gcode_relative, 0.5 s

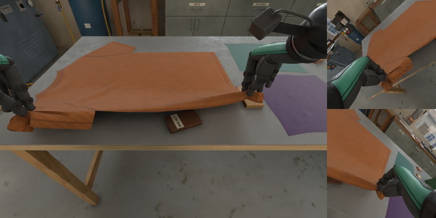R 524 -214 904, -1 0 -100, 100 0 -1, 0, tips 15 41 125, 22 53 127, 5 51 126, -12 47 122, -28 49 110. L 427 266 937, 0 0 -100, -100 -1 0, 0, tips 17 -42 126, 23 -54 127, 5 -46 125, -12 -46 122, -28 -49 110. Base. Head 0 27. Camera 232 0 1133, 70 0 -72, 0 -100 0

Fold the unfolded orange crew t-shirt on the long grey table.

T1 G91 G1 X1.9 Y-0.9 Z-2.3
T2 G91 G1 X8.7 Y0.8 Z5.4
